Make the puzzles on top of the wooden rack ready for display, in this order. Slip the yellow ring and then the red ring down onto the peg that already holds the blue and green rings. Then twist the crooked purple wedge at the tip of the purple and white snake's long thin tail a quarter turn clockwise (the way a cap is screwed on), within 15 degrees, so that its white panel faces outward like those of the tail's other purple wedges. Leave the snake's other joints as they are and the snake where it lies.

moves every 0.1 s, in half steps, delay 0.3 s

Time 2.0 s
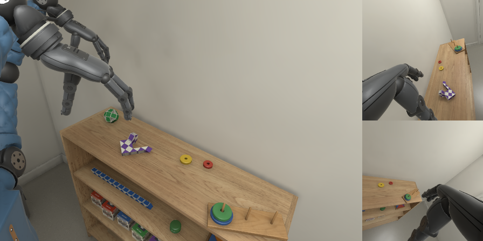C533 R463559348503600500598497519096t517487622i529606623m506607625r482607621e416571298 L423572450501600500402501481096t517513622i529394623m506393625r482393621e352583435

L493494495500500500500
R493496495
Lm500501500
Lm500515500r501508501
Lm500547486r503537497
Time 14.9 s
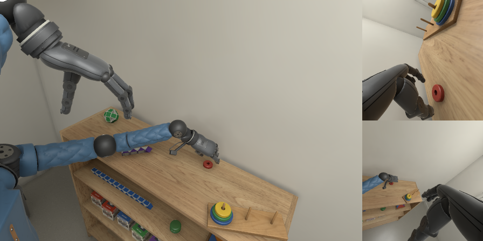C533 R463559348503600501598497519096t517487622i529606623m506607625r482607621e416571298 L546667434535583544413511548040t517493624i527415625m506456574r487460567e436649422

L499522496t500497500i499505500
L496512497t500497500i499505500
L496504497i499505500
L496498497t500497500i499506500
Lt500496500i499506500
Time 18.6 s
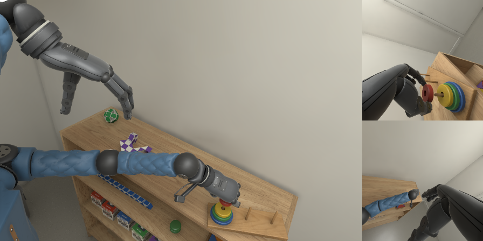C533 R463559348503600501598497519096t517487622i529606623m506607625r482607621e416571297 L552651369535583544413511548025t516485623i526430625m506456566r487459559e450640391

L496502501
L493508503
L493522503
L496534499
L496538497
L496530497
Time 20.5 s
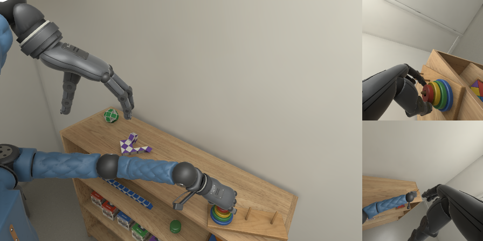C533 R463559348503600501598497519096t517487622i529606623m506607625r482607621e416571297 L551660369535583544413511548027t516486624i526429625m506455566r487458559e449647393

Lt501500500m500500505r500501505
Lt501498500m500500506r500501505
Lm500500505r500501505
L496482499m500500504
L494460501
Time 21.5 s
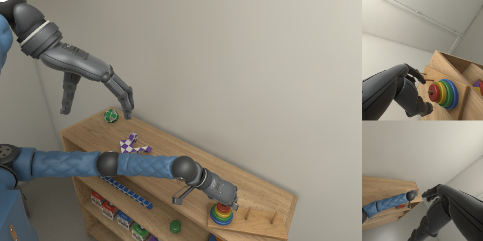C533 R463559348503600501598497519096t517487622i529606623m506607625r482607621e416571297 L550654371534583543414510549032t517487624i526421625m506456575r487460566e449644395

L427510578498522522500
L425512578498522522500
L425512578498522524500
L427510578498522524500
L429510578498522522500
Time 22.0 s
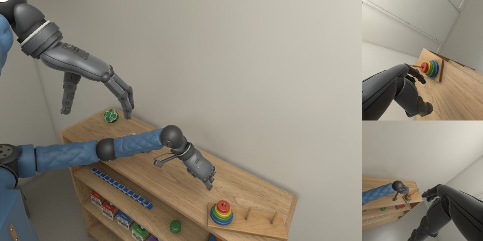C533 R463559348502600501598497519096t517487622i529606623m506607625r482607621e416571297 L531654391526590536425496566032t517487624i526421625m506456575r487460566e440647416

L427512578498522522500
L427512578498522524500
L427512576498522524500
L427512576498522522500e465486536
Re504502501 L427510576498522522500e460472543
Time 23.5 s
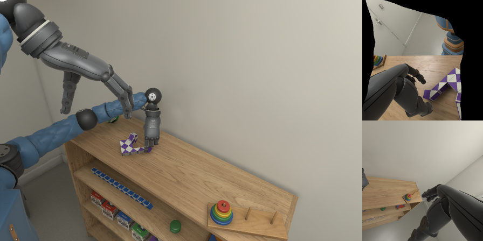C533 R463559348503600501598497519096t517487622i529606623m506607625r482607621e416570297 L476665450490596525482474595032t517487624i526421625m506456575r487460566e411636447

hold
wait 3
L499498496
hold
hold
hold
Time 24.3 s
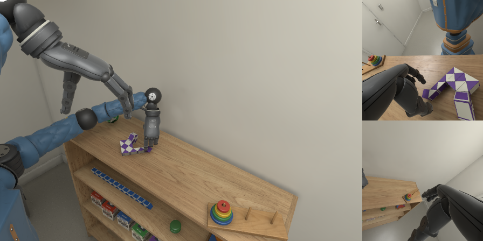C533 R463559348503600501598497519096t517487622i529606623m506607625r482607621e416571297 L476665450490596525483474595032t517487624i526421625m506456575r487460566e410635447

L496510497t500495500i499506500
L496524497t500489500i499512500
L496528497t500488500i499513500
L498524498t500489500i499509500
L498516498t500491500i499507500
L499508496500500500500t500494498i499509497m500500499
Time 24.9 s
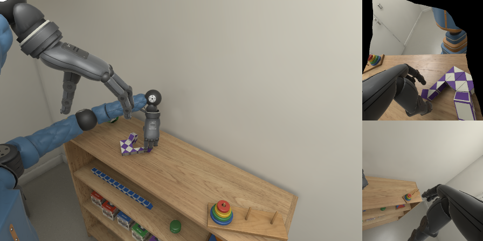C533 R463559348503600501598497519096t517487622i529606623m506607625r482607621e416571297 L476668450490596525483474595025t517482624i526426626m506456575r487460566e410637447

L496502497t502486495i499519493m500500497r500500497
Lt501491497i499512496
L498498498t502487497i499512496m500500497r500500497
Lt502482495i498517494m500500497r500500497
Lm500500497r500500497
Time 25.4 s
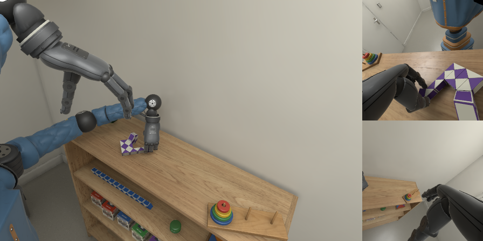C533 R463559348503600501598497519096t517487622i529606623m506607625r482607621e416571297 L476673450490596525483474595008t516472623i525439624m506456574r487460566e409639448

Lt503480494i499518493m500500497r500500497
Li499518493m500500497r500500497
Lt504481494m500500497
Lt504483495i499516494m500500497r500499498
Lt504486496i499514495m500500497r500499498
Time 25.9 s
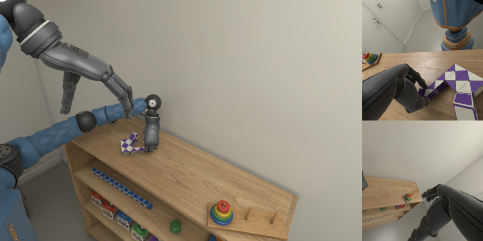C533 R463559348503600501598497519096t517487622i529606623m506607625r482607621e416571297 L476673450490596524483474595007t515471623i525440624m506456569r487460561e409639448

Lt503487497i499512496
Lt504485496i499513495m500499499r500499499
L498498498498500500500t504476491i498522490
L498498500496496499500t505474490i498524489r500499500
L497496504484488499500t505472490i498525489
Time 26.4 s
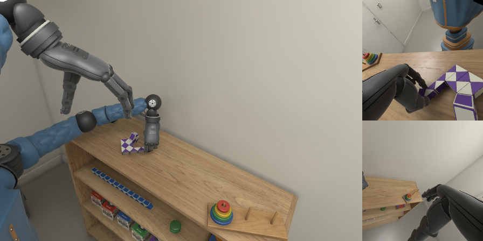C533 R463559348503600501598497519096t517487622i529606623m506607625r482607621e416571297 L476672450490596524483474595007t516471623i525440624m506456564r487459557e409639448

L497494508470478497500r500499499
L496494511461472493500m500500499
L494494513457470492500t503491497i499512494
L494496513457468492500t503496499i500507497m500501500r500500501
L494494509460472495500t502509504i501490504m500501512r500503511
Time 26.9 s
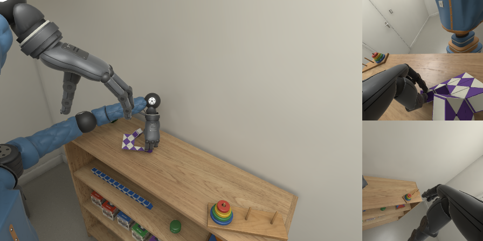C533 R463559348503600501598497519096t517487622i529606623m506607625r482607621e416571297 L476672450490599511474487596000t516459620i524450622m506455564r486458557e409640448

L495494505476484498500t502508504i501490504m500501509r500502508
hold
Lm500500503r500500503
L496496497500500500500t500502501
L496496497t500502501i500499500
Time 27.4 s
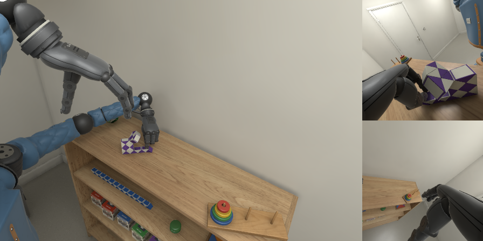C533 R463559348503600501598497519096t517487622i529606623m506607625r482607621e416571297 L475671453497596474451521585000t516462622i524445624m506457572r487460564e404644450

Lt501509500i501494500
Lt501516500i501488500
Lt501518499i501489500
Lt500515499
Lt499503500
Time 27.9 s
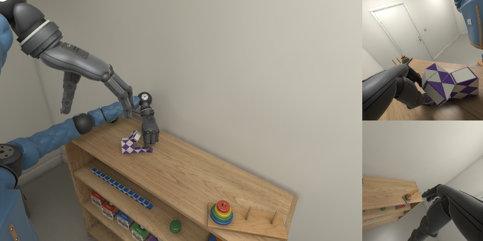C533 R463559348503600501598497519096t517487622i529606623m506607625r482607621e416571297 L475671453497596473451522584001t517466624i525441625m506457575r487460567e404644450

Lt499496500
L497494493510500500500
L498490491526498503500t500496500
L498490487542498506500
L497492483554498506500
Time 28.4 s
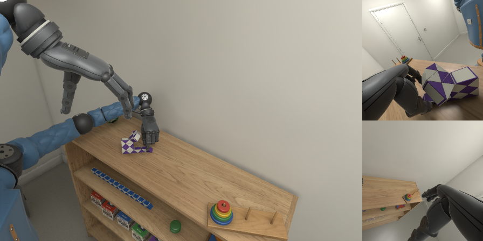C533 R463559348503600501598497519096t517487622i529606623m506607625r482607621e416571297 L475671453497596473451522584022t517482623i526430625m506457575r487460567e404644450

L497498481562498507500
L497502483566498508500
L499506484562498507500
L499510486552498505500
L500508490532498504500
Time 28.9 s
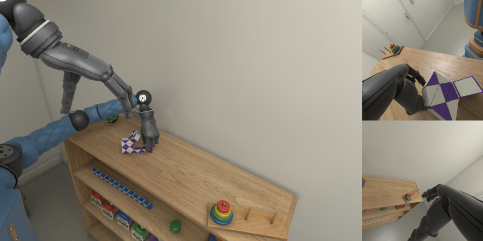C533 R463559348503600501598497519096t517487622i529606623m506607625r482607621e416571297 L475670451492599515450483585019t517478623i526430625m506457575r487460567e399641452

hold
L496498497502500500500
hold
hold
L515482486504496499500t500501500i500498500
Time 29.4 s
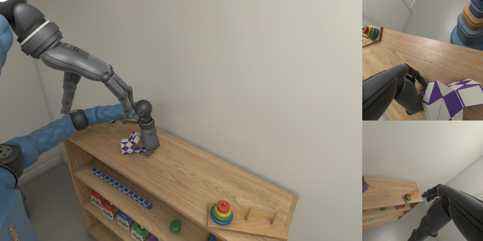C533 R463559348503600501598497519096t517487622i529606623m506607625r482607621e416571297 L475672450486585551450450570018t517478623i526430625m506457575r487460567e401640452

L529468475509490496500t500503500i500496500
L526466470515484495500e531482485
L513470474520480493500
L504470478522478492500
L500474480524476492500t500501500
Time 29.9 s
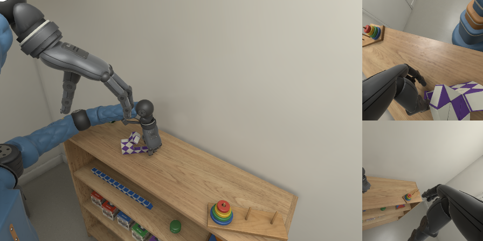C533 R463559348503600501598497519096t517487622i529606623m506607625r482607621e416571297 L478669448485583553447448567020t517479623i526428625m506457575r487460567e404639450

L495476481524476492500
L493476480524476492500
L493474480524476490500
L493476480524476490500e518484489
L493478482524476492500e518474489
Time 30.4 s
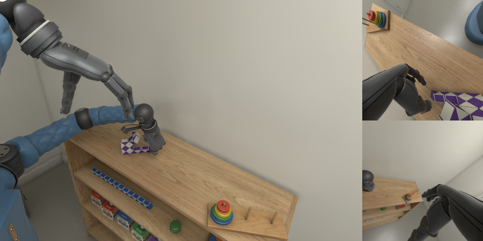C533 R463559348503600501598497519096t517487622i529606623m506607625r482607621e416570297 L480662443478572566431441542024t517481623i526426625m506457575r487460567e409636448

L490478486524476492500e516472489
L486482489522476492500e514474488
L483484491522476492500e510472490
L478488496524474492500e506460491
L471492501523476494500e498448491
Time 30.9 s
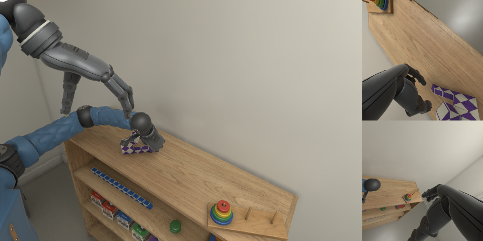C533 R463559348502600501598497519096t517487622i529606623m506607625r482607621e416571297 L478656439466558574420441510024t517481623i526426625m506457575r487460567e413630445

L471496503520480493500e495450493
L475498504515482495500e495460493
L486498501509490498500e499478494
hold
L498496498500500500500
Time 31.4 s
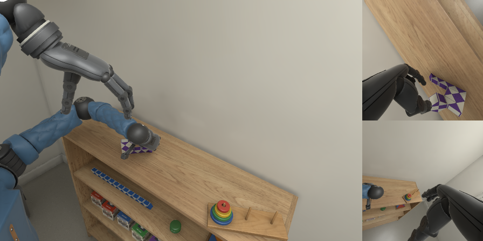C533 R463559348503600501598497519096t517487622i529606623m506607625r482607621e416570297 L471653439453545576417448479024t517481623i526426625m506457575r487460567e413619444

hold
hold
hold
L491504506502500500500e493496503
L483510517e484490507
L480510521502498498500e480486509
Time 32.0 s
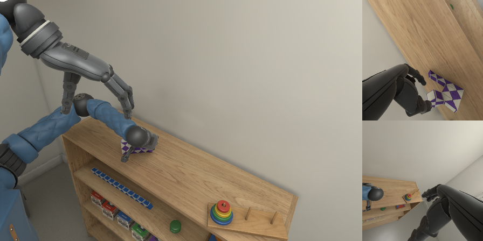C533 R463559348503600501598497519096t517487622i529606623m506607625r482607621e416570297 L470653439450542576418450474024t517481623i526426625m506457575r487460567e413616443

L482508521e480488507
L485506516500500500500e484496507
L490504510
hold
L496498499
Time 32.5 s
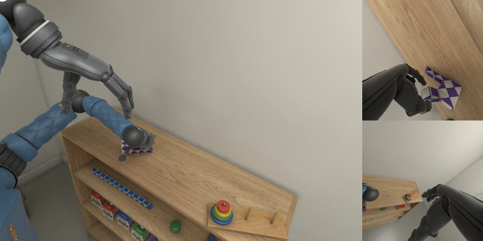C533 R463559348502600501598497519096t517487622i529606623m506607625r482607621e416570297 L466656445449541576418450472024t517481623i526426625m506457575r487460567e408613445

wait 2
Lt500497500i500503500
Lt500495500i499505500
hold
Lt500496500i499505500
Lt500497500i499505500
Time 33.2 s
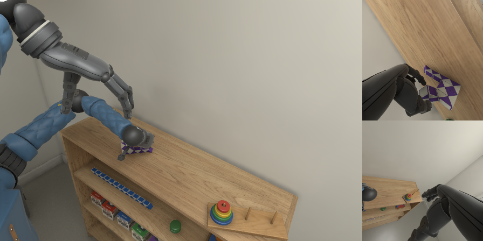C533 R463559348503600501598497519096t517487622i529606623m506607625r482607621e416570297 L465657446450541576418450473022t517480623i526427625m506457575r487460567e406614446

Lt500497500i499505500
Lt500497500i499506500
Lt500496500i499506500
Lt500496500i500501500
Lt501497499i500504498
Lt501494498i499508497m500500498r500500498
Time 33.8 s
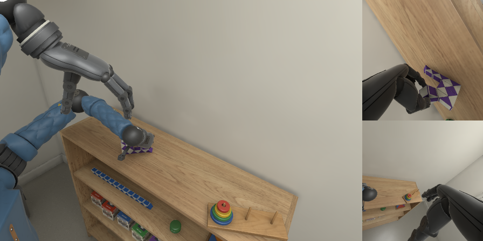C533 R463559348503600501598497519096t517487622i529606623m506607625r482607621e416570297 L465657446450541576418450473011t517474623i525436625m506457575r487460567e406614446

Lt501491497i499512496m500500497r500500497
Lt501490498i499510497
Li499510497m500500497r500500497
Lm500500497r500500497
Lm500500497
Lm500500497r500500497
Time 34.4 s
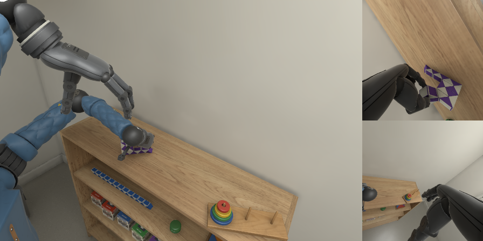C533 R463559348503600501598497519096t517487622i529606623m506607625r482607621e416570297 L465657446450541576418450473010t516473623i525438625m506456572r487460564e406614446

hold
L500494502494500501500m500500497r500500497
L501492508486500501500
L497490514478498498500m500500497r500499498
L497488518472496497500
L494488521467498494500
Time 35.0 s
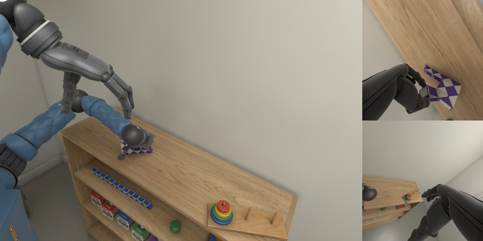C533 R463559348503600501598497519096t517487622i529606623m506607625r482607621e416570297 L465657446449543575418449474010t516473623i525438625m506456567r487460559e406614446

L492490523465498492500m500499499r500499499
L490492523465496492500
L492494523463496491500
L491496525463498489500
L489500524465498490500
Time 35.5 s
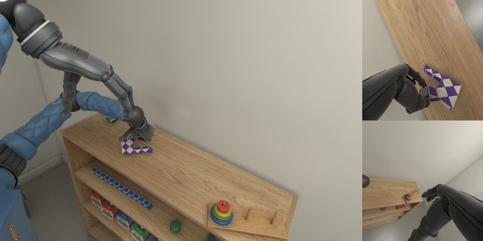C533 R463559348503600501598497519096t517487622i529606623m506607625r482607621e416570297 L464656451450564559416447486010t516473623i525438625m506456564r487458557e398616451

L490502523465496492500
L490504523465496490500
L488506520465496490500
L488508520465496490500
L489510518466498488500
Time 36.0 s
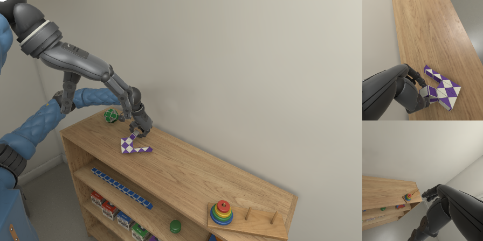C533 R463559348503600501598497519096t517487622i529606623m506607625r482607621e416570297 L462657458456584531412453501010t516473623i525438625m506455563r487458557e388621454

L489512516468498488500
L489512514472498489500
L490510510474498489500
L493508507479498492500
L493508505485498495500
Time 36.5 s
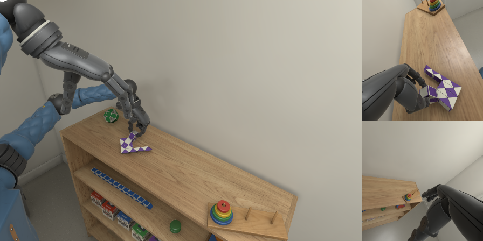C533 R463559348503600501598497519096t517487622i529606623m506607625r482607621e416570297 L460661462465594500407466513010t516473623i525438625m506455563r487458557e381626457

L496504501
hold
L499496496500500500500
Lt503490498r500499500
L496496497t502493499i499508498
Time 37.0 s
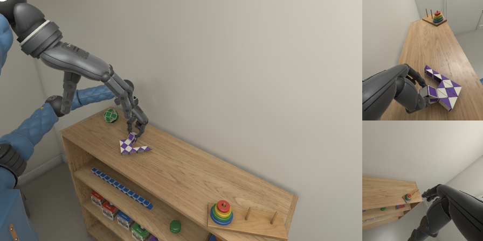C533 R463559348503600501598497519096t517487622i529606623m506607625r482607621e416570297 L459664464472594483405474516010t516473623i525438625m506455563r487458557e378628457

Lt501498499i500503499r500500499
Lt500501500i500499500r500501500
L498494498t500501500
Lt500502500i500498500
Lt500502500i500498500
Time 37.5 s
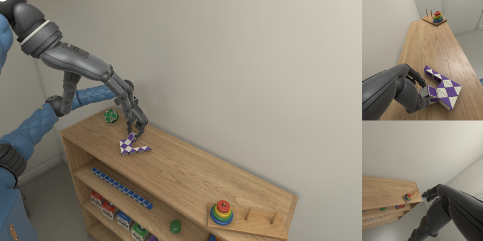C533 R463559348503600501598497519096t517487622i529606623m506607625r482607621e416570297 L458664464472594483405474516011t516474623i525437625m506455563r486457556e378628457

Lt500506500i501493500m500500502r500500502
Lt500510500i501488500m500500506r500501505
Lt501510500i501488500r500501507
Lm500500506r500502506
Lm500500505r500501505
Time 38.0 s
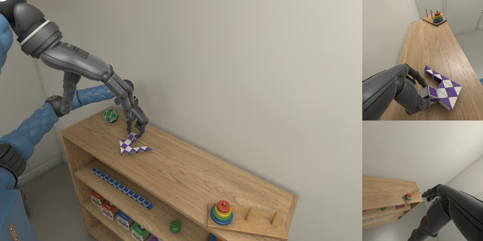C533 R463559348503600501598497519096t517487622i529606623m506607625r482607621e416570297 L458664464472594483405474516018t516478623i525431625m506455565r487458558e378628457

Lm500501505r500500503
hold
Lr500500501
L499494496
L505476497e513484496
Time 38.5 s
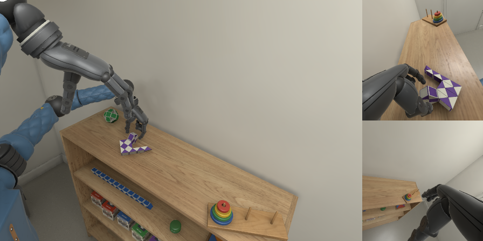C533 R463559348503600501598497519096t517487622i529606623m506607625r482607621e416570297 L458664464472594483405474516031t517487623i526421625m506456574r487460566e378628457

L513460496502506498500
L517466487509522498500
L516484477516536499500
L518496471520544500500
L518500469520546500500
L516502468520546500500
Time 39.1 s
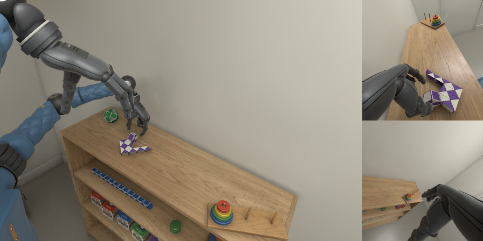C533 R463559348503600501598497519096t517487622i529606623m506607625r482607621e416570297 L461658464472595488406475523031t517487623i526421625m506457574r487460566e382625456

L516504468521546498500
L518506467521546498500
L518510467521544498500
L518516467520542500500e524492492
L520518469518540499500
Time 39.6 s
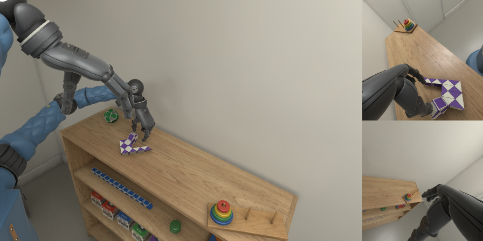C533 R463559348503600501598497519096t517487622i529606623m506607625r482607621e416570297 L467659457474595519423467555031t517487623i526421625m506457574r487460566e389623455

L517516475514532499500
L510512481510522500500
L504506491504512499500
hold
L498496498
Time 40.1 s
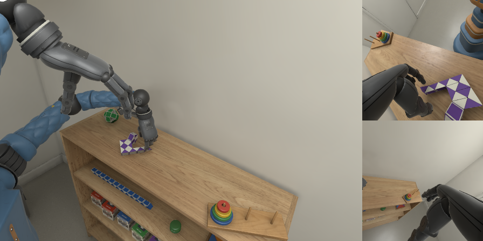C533 R463559348503600501598497519096t517487622i529606623m506607625r482607621e416570297 L473664450487589544448456573031t517487623i526421625m506457575r487460566e395622453

hold
hold
hold
L496514497502498502500t500495500i499505500
L496530497502496502500
L496532497t500495500i500505500
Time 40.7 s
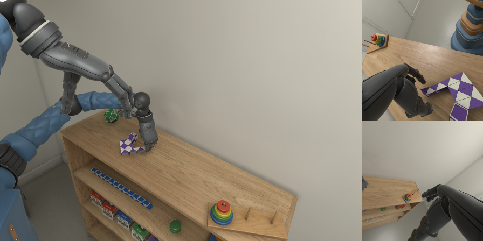C533 R463559348503600501598497519096t517487622i529606623m506607625r482607621e416570297 L474665449490588546452455575031t517487623i526421625m506457575r487460566e396622453

L496524497t500496500i499505500
L498512498t500496500i500506500
Li500506500
L498500498t500496500i500506500
Lt500496500i500506500
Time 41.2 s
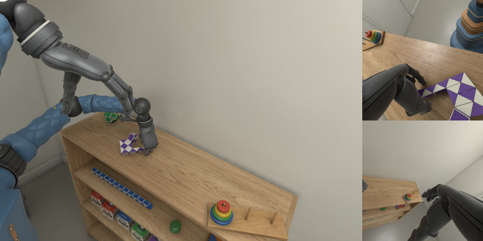C533 R463559348503600501598497519096t517487622i529606623m506607625r482607621e416570297 L473672449488588546451454574023t517482623i526427625m506457575r487460566e395624453

Lt500496500i500506500
L498498498t500496500i500506500
Lt500496500i500506500
Lt500496500i500506499
L498496498500498500500t500499500i500502499
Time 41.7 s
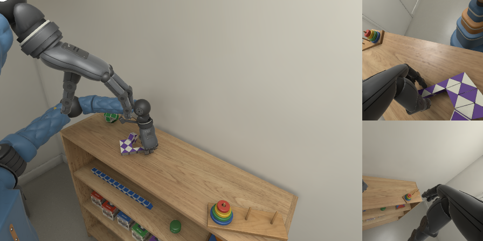C533 R463559348503600501598497519096t517487622i529606623m506607625r482607621e416570297 L474673449488588546451454574013t517476623i525437625m506457575r487460566e395625453

L498496498496494497500t500492498i499509496m500500499r500500499
L498494500491488494500t502483495i499517493m500500497r500500497
L498494502485480491500t502477493i498523490
L500494502482474489500t503478493m500500497r500500497
L500494502482472487500t504477493m500500497r500500497
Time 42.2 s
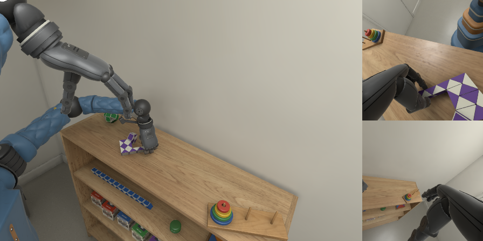C533 R463559348503600501598497519096t517487622i529606623m506607625r482607621e416570297 L474673449487588545449455574008t517473624i525441625m506457574r487460566e395625453

L497494504482470485500m500500497r500500497
L498494502486472485500m500500497r500500497
L498496500491482492500
L498496498496494497500t508478493m500500497r500499497
hold
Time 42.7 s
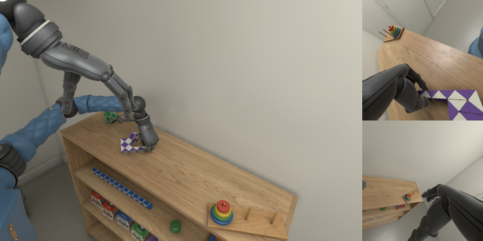C533 R463559348503600501598497519096t517487622i529606623m506607625r482607621e416570297 L474673450489596527428473564003t513471623i524445624m506456569r487460561e388628455

L498498498
Lm500499498r500499499
hold
hold
Lt509478493m500499499r500499499
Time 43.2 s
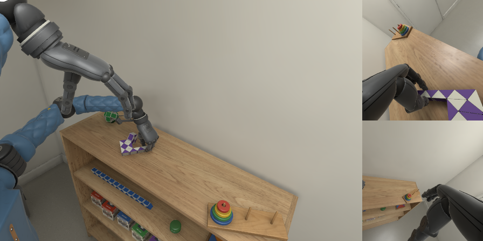C533 R463559348503600501598497519096t517487622i529606623m506607625r482607621e416570297 L474673450491597523423479560003t513471623i524445624m506456566r487459558e386628456

hold
hold
Lt504488497i499510496
L498496498t499500500i500501500r500501501
Lt499501500i500499500
Lt500501500i500499500
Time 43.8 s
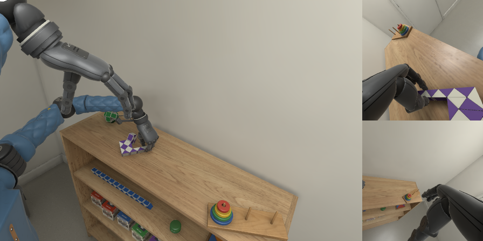C533 R463559348503600501598497519096t517487622i529606623m506607625r482607621e416570297 L474673450491597523423478560004t514471623i524445624m506455564r486457556e386628456

Lt500501500i500498500
Lt500502500i500498500
Lt502508500i501488500m500501504r500501503
L496496497t503508500i501488500m500500506r500501505
Lt503504500m500500506r500502506
Lt502499500m500500506r500500506
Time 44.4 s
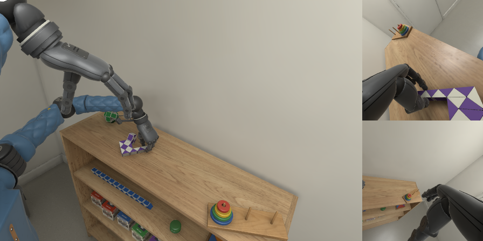C533 R463559348503600501598497519096t517487622i529606623m506607625r482607621e416570297 L474673450491597523423479560009t513474623i524442625m506455564r487458557e386628456

L498496498i500498500m500501505
Lm500501504
L498484498r500500501
L497462495e505484497
L496436491r500500501
